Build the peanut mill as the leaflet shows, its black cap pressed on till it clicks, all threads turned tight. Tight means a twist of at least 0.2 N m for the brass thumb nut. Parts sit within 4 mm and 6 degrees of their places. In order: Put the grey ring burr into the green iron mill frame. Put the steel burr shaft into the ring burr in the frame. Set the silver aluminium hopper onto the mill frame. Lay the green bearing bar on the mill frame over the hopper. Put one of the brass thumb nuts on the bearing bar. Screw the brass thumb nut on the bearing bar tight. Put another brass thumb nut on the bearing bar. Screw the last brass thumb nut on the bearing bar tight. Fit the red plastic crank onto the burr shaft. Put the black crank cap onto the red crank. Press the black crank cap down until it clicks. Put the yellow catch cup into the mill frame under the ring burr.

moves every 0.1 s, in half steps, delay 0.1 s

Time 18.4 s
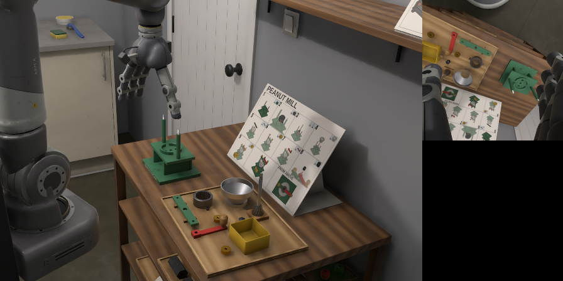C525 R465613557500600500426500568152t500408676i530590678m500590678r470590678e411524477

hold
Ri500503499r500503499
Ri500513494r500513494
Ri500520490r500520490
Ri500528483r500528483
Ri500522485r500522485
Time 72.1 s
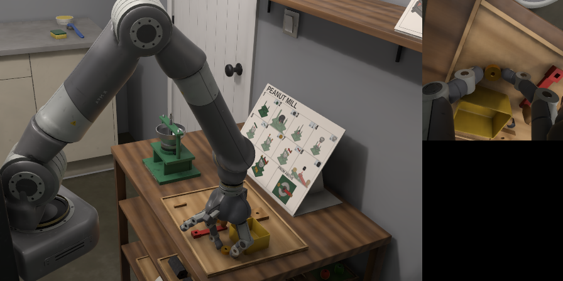C525 R517695511499600501424498564024t500475676i530624657m500522678r470624657e469544484

Rt500507497i500493506m500488495r500493506
Ri500493506m500489496r500492506
Rt500508498i500492506m500489497r500492506
Rt500508498i500492506r500492506
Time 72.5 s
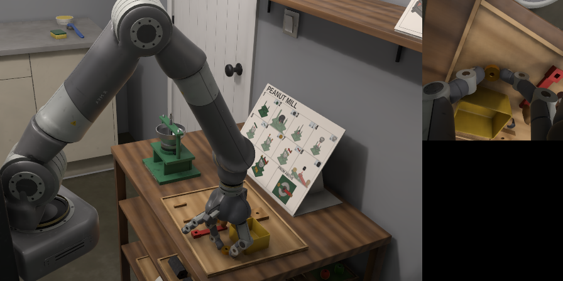C525 R517695511499600501424498564022t500475675i530618662m500520677r470618662e469544484

Ri500492506r500492505
R500494500i500492505r500492505
R500486500i500492505r500492505
R500480500t500508498m500488496r500492505
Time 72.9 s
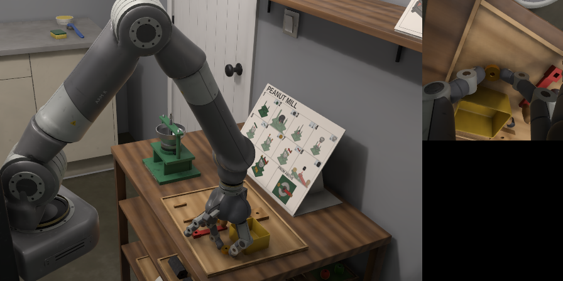C525 R517694511499600501423498564021t500476675i530608670m500521677r470607669e469544484

R499478498i500494503r500492504
R500486500r500491504
R500494500i500496502r500493503
Ri500495502
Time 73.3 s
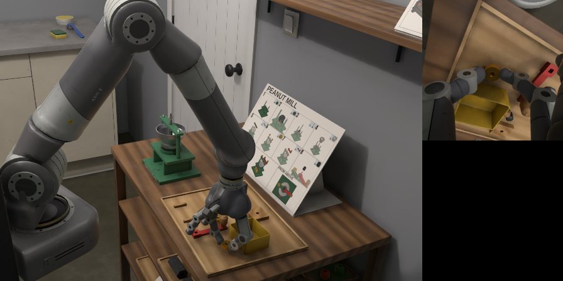C525 R517690511499600501423498564021t500476676i530601673m500521677r470599674e466542483

hold
hold
Ri500497501
R500502500
hold
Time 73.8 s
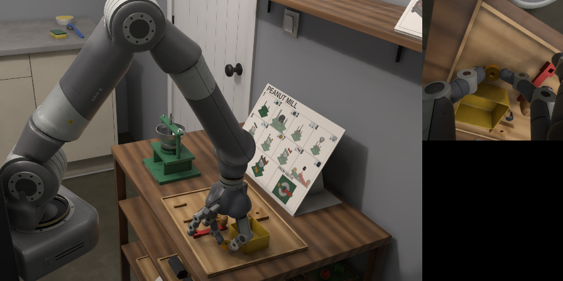C525 R517690511499600501423498564021t500476676i530596675m500521677r470595676e466542483

hold
hold
R500486503
R499470506500498500500
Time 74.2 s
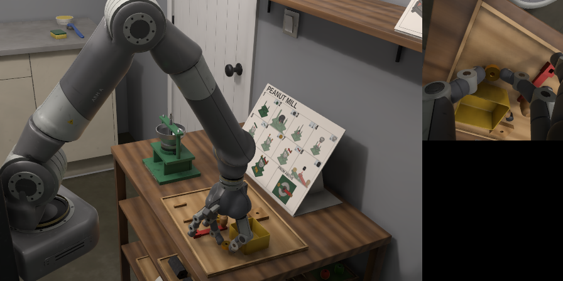C525 R517690511499600501424498564021t500476676i530594676m500521677r470595676e466542483

R492456520500494500500
R483450541500488500500
R472450568500482500500
R463454590500476500500
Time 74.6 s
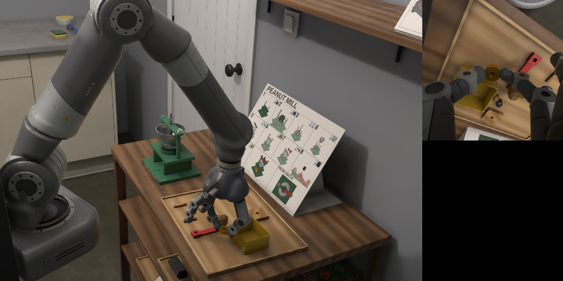C525 R515682516499600501420498561021t500476676i530594676m500521677r470595676e460538483

R459456598500474500500
R458454600500474500500
R456454602500472500500
R458454603500472500500
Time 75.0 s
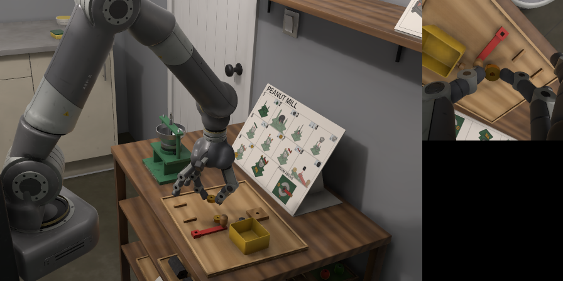C525 R505670539499600501409499542021t500476676i530594676m500521677r470595676e453535489

R459454602500474500500
R459454602501474502500
R456454602501472502500
R456456602502472499500
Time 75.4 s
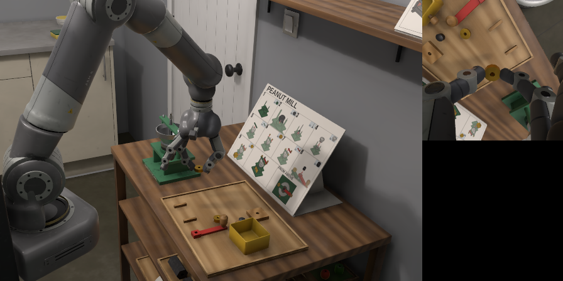C525 R496660562499600501402499522021t500476676i530594676m500521677r470595676e450534495

R458456600502474499500
R459454602500474500500
R459454602500472500500
R456454602502472499500
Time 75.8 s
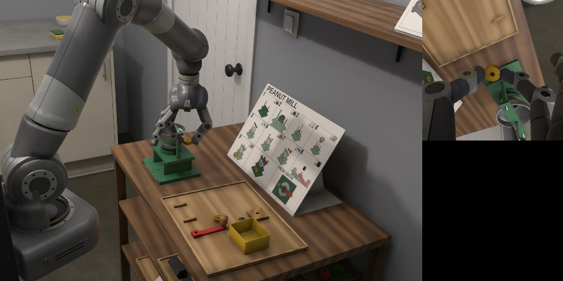C525 R487650585500600500400500501021t500476676i530594676m500521677r470595676e450536503

R456454602502474499500
R458454600500474500500
R459456602500472500500
R459456602503474500500
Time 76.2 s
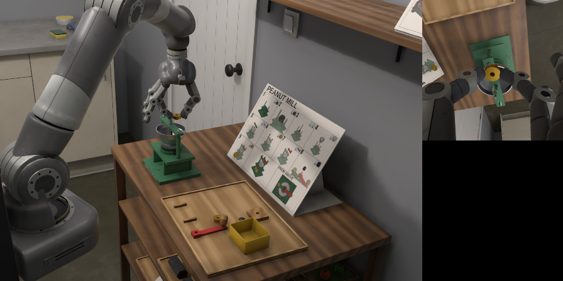C525 R478641604500600500402500483021t500476676i530594676m500521677r470595676e451542514

R458464600503474500500t500508497m500489497
R459478595502474499500
R466508580502478499500
R475536562502484499500
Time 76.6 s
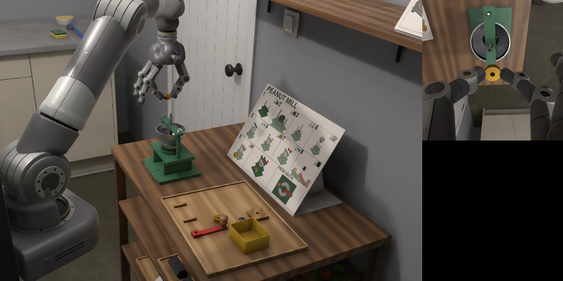C525 R468633629500600500408500461021t500477675i530594676m500521678r470595676e451551530

R488560538502490499500
R494570519
R497558507503498500500
R498538501
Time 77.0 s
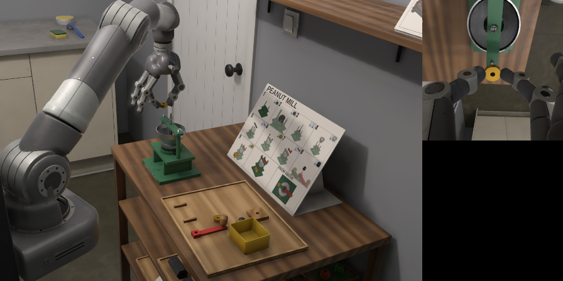C525 R465646636500600500411500455021t500477675i530594676m500521678r470595676e452560539

R502518499
R502506499
hold
hold
hold
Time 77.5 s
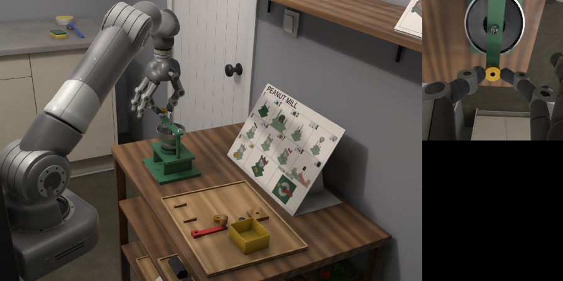C525 R465650637500600501411500455021t500477675i530594676m500521678r470595676e453561540

R500500500
R500502500497500502500
R500506500495500503500
R501510502
R500510500
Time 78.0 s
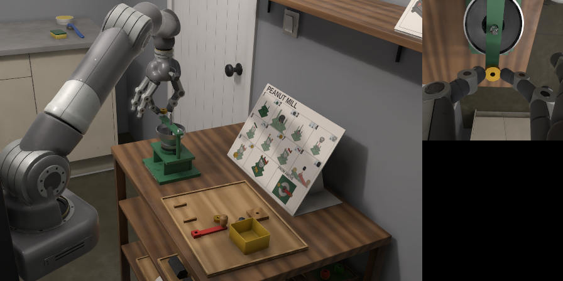C525 R465650636498600499411498455021t500477675i530594676m500521678r470595676e453562541

R500508500
R500508500
R500506500
hold
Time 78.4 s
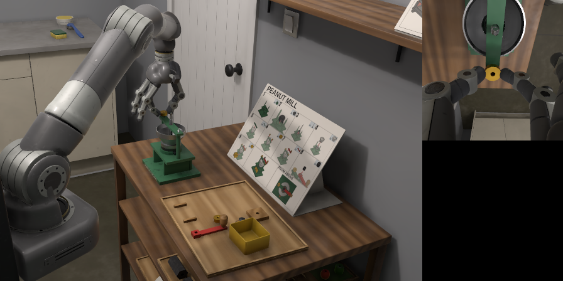C525 R465652637498600499411498455021t500477675i530594676m500521678r470595676e453563541

hold
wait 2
R500502500500506500500
R502502499500542500500
R502502499500580500500
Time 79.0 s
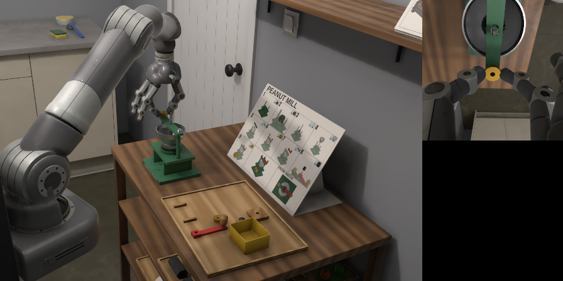C525 R465653637498600499410498456021t500477675i530594676m500521678r470595676e453563541

R500502500500598500500
R500500500500600500500e490492497
R502500499500600500500
R502502499500600500500
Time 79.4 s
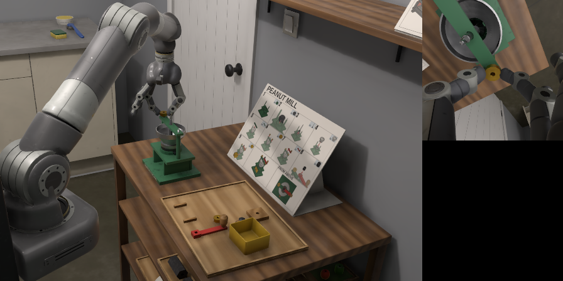C525 R465653637498600501403498523021t500477675i530594676m500521678r470595676e451561541

R500502500500600500500
R500500500500598500500
R502500499500598500500
R502500499500600500500
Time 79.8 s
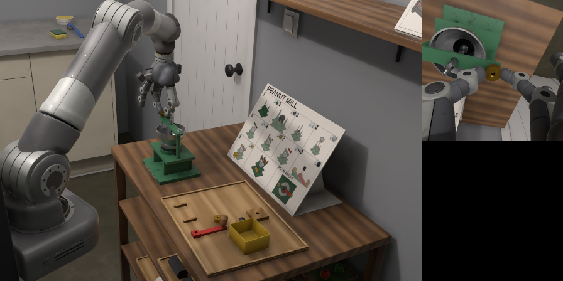C525 R465653637499600502446498584020t500477675i530594676m500521678r470595676e447559541

R502500499500600500500
R502502499500600500500
R502500499500598500500
R500500500500600500500
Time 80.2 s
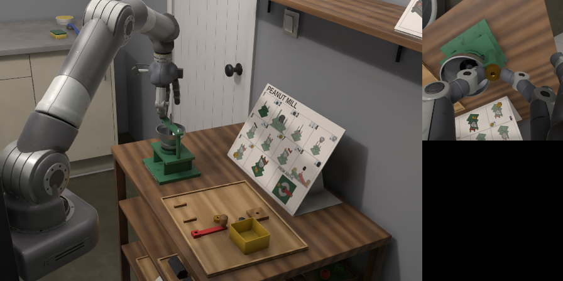C525 R465653636500600502520498598020t500477675i530594676m500521678r470595676e442558542

R500500500499604498500
R502500499499604498500
R502502499500604500500
R502500499500604500500
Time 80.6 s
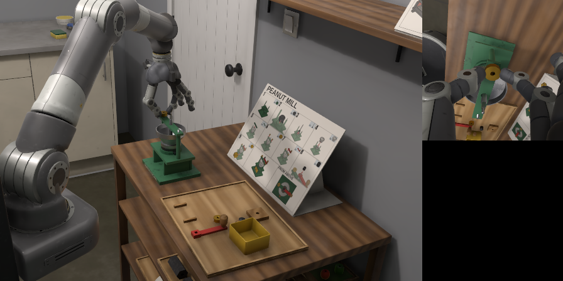C525 R465653636502600501583498555020t500477675i530594676m500521678r470595676e436557545

R502500499500604500500
R500500500502604499500
R500500500500604500500
R500500500500604500500
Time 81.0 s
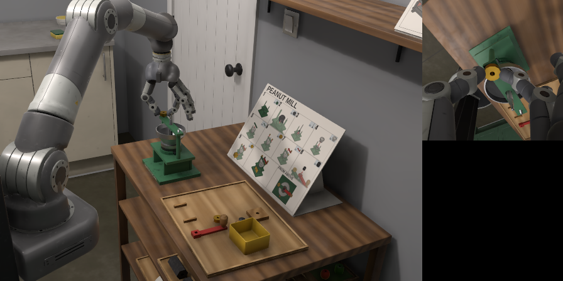C525 R465653636502600500598498478020t500477675i530594676m500520678r470595676e430558547

R500500500499606498500
R502500499499608498500
R502500499500610500500
R502500499500610500500t500504499m500495498e487506509
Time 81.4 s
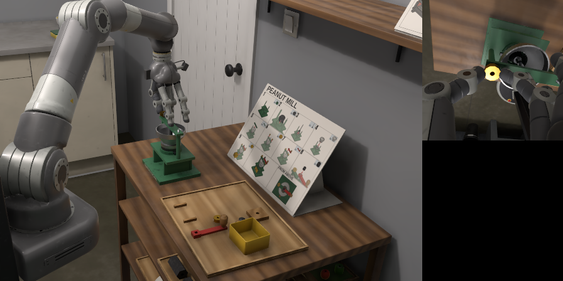C525 R465653636501600498560497420020t500477675i530594676m500520678r470595676e426560550

R502500499500608500500t500501500m500499500
R502500499500588500500t500499500m500501500
R502502499502548499500t500497500m500503500
Rt500496500m500504500
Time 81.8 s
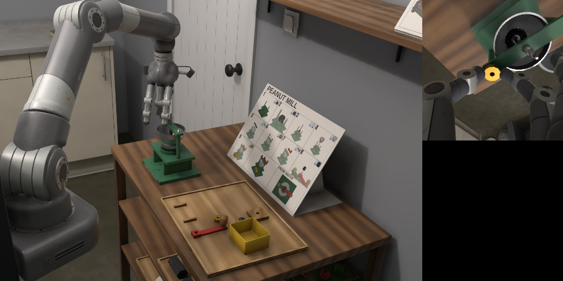C525 R465653637499600498482498402022t500476675i530594676m500521678r470595676e422562552

hold
R500498500500500500500i500507497m500504500r500507497
Ri500516491r500518490
Rt500499500i500517491r500520489
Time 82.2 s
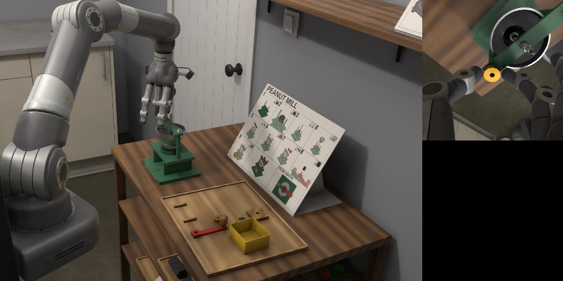C525 R465653636499600499469498405030t500472676i530596676m500525678r470596675e421561552

Ri500516490r500519487
R500500500500494500500i500513491r500512491
R500500500500458500500i500512491r500509493
R500500500500414500500i500509493
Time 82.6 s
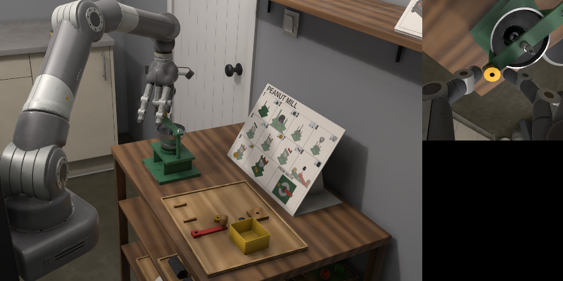C525 R465653636499600498471498404032t500471676i530615664m500527678r470618662e422561552

R500500500500394500500r500503497
R502502499500392500500r500501499
R499500498500392500500r500501499
R499498498500390500500
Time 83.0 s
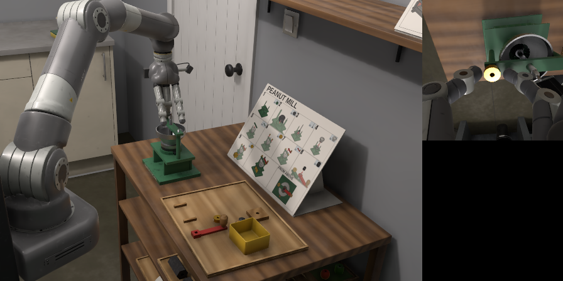C525 R465653636501600498542498409032t500471676i530624657m500527678r470624658e426560550

R500498500500392500500
R500502500500396500500
R500502500500398500500
R500498500500398500500
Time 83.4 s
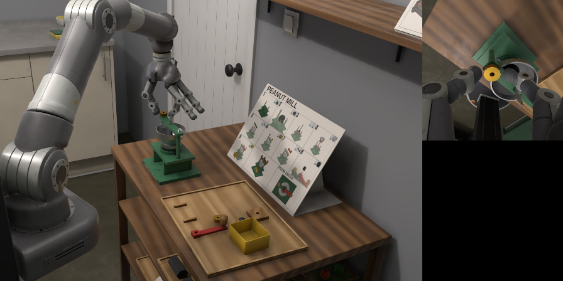C525 R465653637502600499592498461032t500471676i530625657m500527678r470625657e430558547

R500498500498396501500
R500500497498396501500
R502500499501396502500
R500498500501398502500
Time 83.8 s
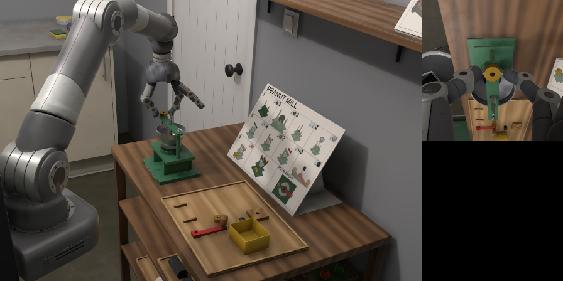C525 R465653636502600500588498548032t500471676i530624657m500527678r470625657e436558545

R499500498500398500500
R500502500500400500500
R502500499500402500500
R502498499500402500500
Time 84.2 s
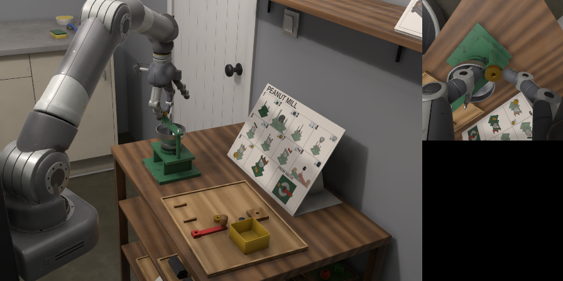C525 R465653636501600502537498593032t500471676i530624657m500527678r470625657e441557543

R500500500500402500500
R500500500500400500500
R500500500500400500500
R502500499500402500500
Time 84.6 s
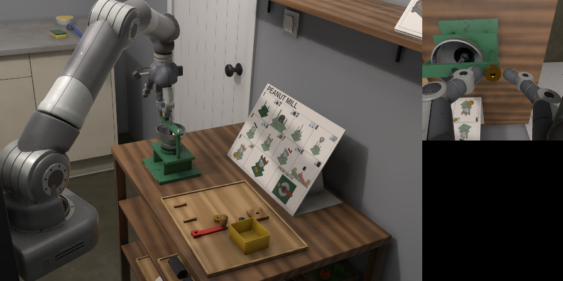C525 R465653636499600502454498589032t500471676i530624657m500527678r470625657e446559542

R500500500500402500500
R500500500500402500500
R500500500500402500500
R500500500500402500500t500504500m500495500
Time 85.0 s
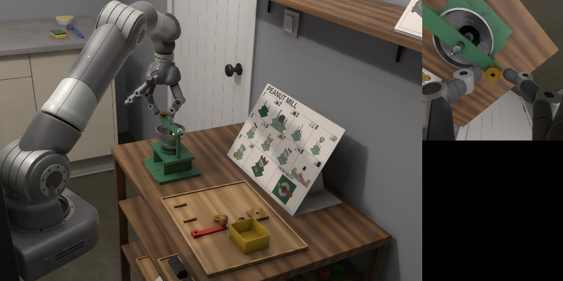C525 R465653636498600501405498532032t500471676i530624657m500527678r470625657e450560541

R500500500500402500500
R501500502500416500500t500504500m500495500
R500500500500454500500t500501500m500498499
R500500500500500500500t500507498i500498502m500489496r500496503e504504499
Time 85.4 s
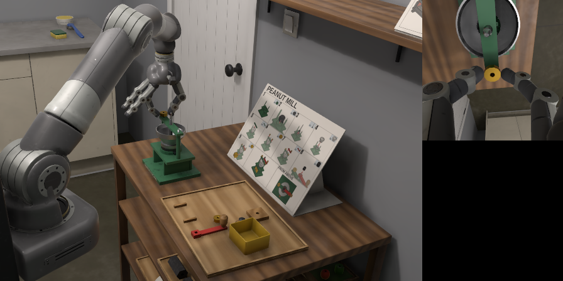C525 R465653636498600500408498462025t500474676i530624657m500523678r470625657e453563541

R500500500500552500500t500513496i500494505m500480492r500493506e497500500
R502500499500588500500t500516494i500491508m500476490r500493506
R500498500499600498500t500514495i500492507m500477491r500492506
R500498500499600498500t500513495i500492506m500479492r500492506
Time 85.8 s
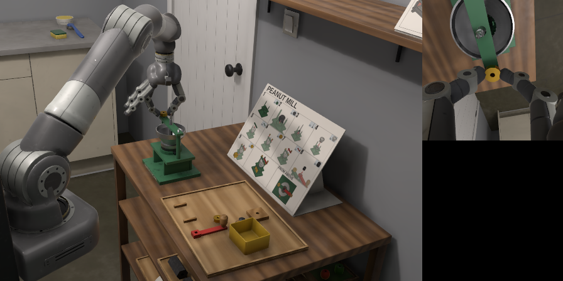C525 R465653636498600500402498482020t500477675i530621661m500520677r470620661e452562541

R502498499500598500500t500512496i500492506m500480493r500492506
R502498499500598500500t500511496m500482493r500492505
R502498499500600500500t500510497i500498501m500483494r500492505
R502498499500600500500t500509497m500484494r500492505
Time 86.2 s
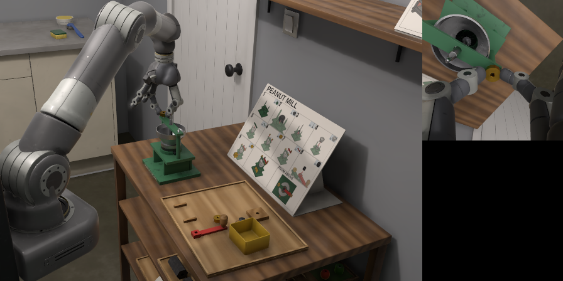C525 R465653636499600501422498563020t500477675i530609670m500520677r470610668e448560542

R502498499500600500500r500492505
R502500499500600500500t500508497i500497502m500485495r500492504
R502500499500600500500i500495503m500486495
R500498497499598498500
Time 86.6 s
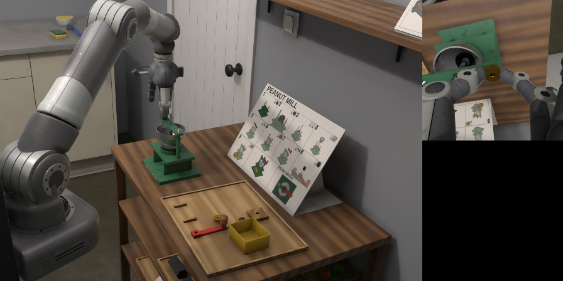C525 R465653637499600502488498599020t500477675i530607670m500520677r470600674e443559542

R500498497499598498500i500498501r500497501
R502500499500602500500i500498501
R502498499500604500500e485498506
R500498497500604500500
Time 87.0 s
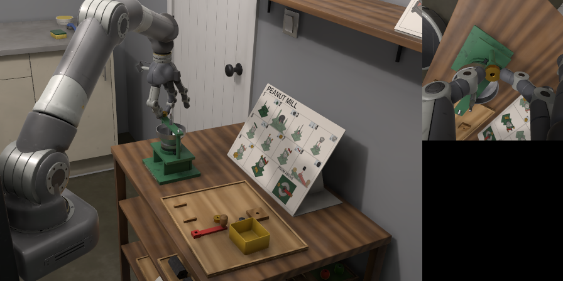C525 R465653637501600501561498580020t500477675i530603673m500520677r470595676e438558544

R500500497500604500500i500498501
R500498497500604500500
R500498497500604500500
R500498497500604500500
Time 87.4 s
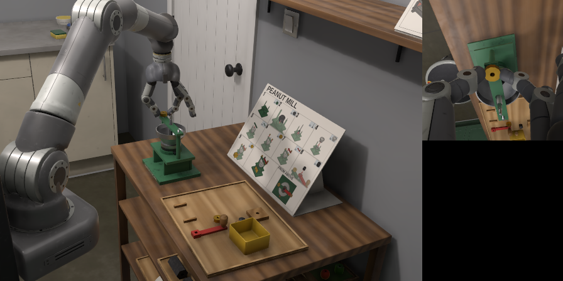C525 R465653637502600500599498512020t500477675i530601674m500520677r470595676e434558546

R499498498500602500500i500498501
R499500498500604500500
R499498498500608500500
R499498498500610500500
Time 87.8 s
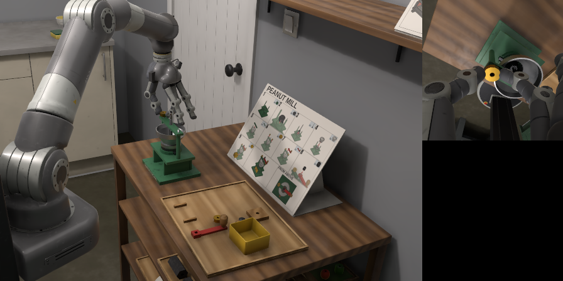C525 R465653637501600499578499437020t500476675i530600675m500520677r470595676e429559548

R500500500500610500500t500508498i500499500m500488496
R500498500500608500500t500504499m500495498
R500498500500606500500t500499500i500501500m500501500
R500500500500576500500t500498500m500502500
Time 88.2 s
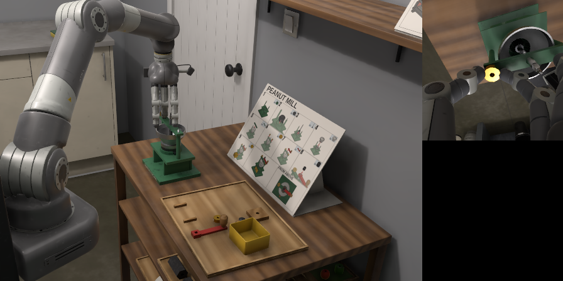C525 R465653636500600499504499400021t500476676i530598675m500520677r470595676e423561551

R500498500500534500500t500497500m500502500
R502498499t500496500m500503500
Ri500499500
Rt500499500i500504497m500502500r500505497
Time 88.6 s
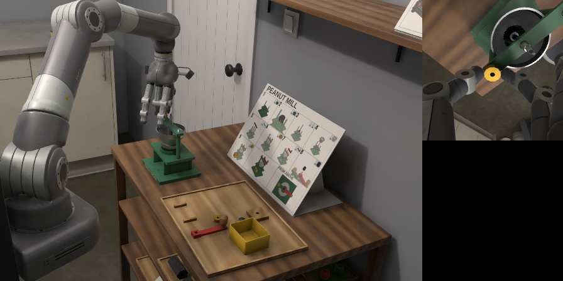C525 R465653637499600499469499405027t500473676i530600675m500523678r470595676e421562552

Rt500499500i500512493m500502500r500516492
Ri500515490m500502500r500517491
R500500500500468500500i500514490r500520487
R499502498500422500500r500514489
